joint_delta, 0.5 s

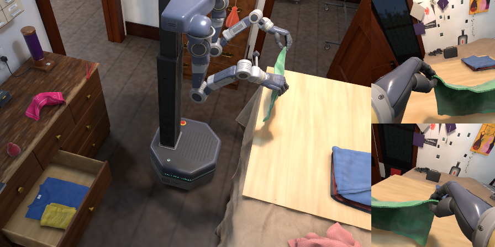R joints -10 8 20 128 21 -76 9, 481 -163 767, 39 39 -83, 92 -14 36, 1, tips 16 42 123, 21 56 126, 4 59 126, -13 50 122, -27 52 110. L joints 13 6 -7 129 23 -71 16, 481 144 782, 43 -46 -78, -90 -17 -40, 0, tips 15 -45 122, 21 -58 126, 4 -56 124, -12 -52 122, -27 -53 109. Torso joints 644. Base. Camera 312 -1365 1749, -15 65 -75, 96 27 4

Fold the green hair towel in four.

R485488487512452524512499t502512496i499489496m500494497r500500500l500500500 L487478492497459521532500t502488495i499511496m500502499
